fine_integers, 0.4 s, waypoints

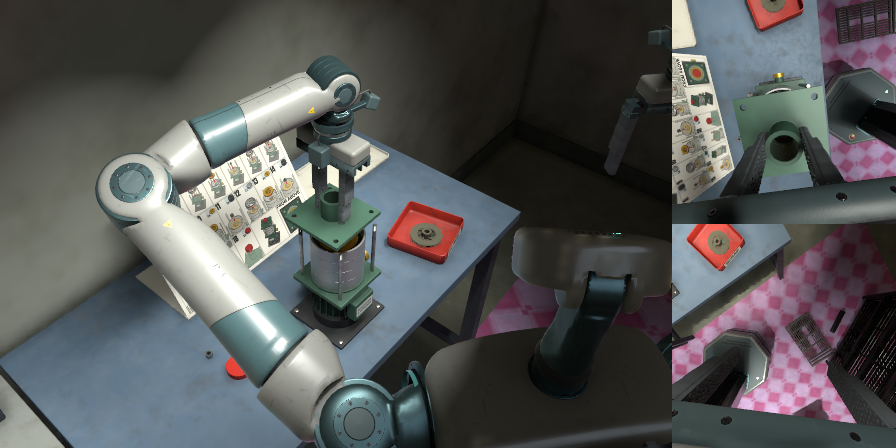R 456 -345 418, 1 0 -100, 0 -100 0, 128. L 525 204 321, 0 0 -100, -76 -65 0, 46. Base. Camera -313 318 1088, 71 -10 -69, -14 -99 0
45558,-34531,41819,31406,-2,87,12800,52492,20421,32071,-28567,13052,9,4577,0,0,0

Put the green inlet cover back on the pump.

45489,-34474,41855,31412,-4,90,12800,53136,19340,30352,-28583,13052,-72,3576,-3,0,-1
